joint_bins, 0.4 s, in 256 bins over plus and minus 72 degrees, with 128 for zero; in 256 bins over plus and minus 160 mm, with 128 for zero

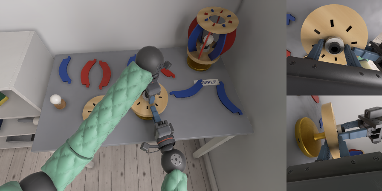R joints 1 7 -30 91 100 -22 -4, 685 117 88, 62 79 0, 0 0 100, 22. L joints 15 0 -8 98 2 -112 155, 724 167 113, 0 0 -100, -56 -83 0, 56. Torso joints 887. Base. Camera 425 -6 697, 42 28 -86, 55 -84 0

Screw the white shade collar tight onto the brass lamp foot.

128 128 128 128 128 128 128 0 128 128 128 128 128 128 128 112 128 128 128 128
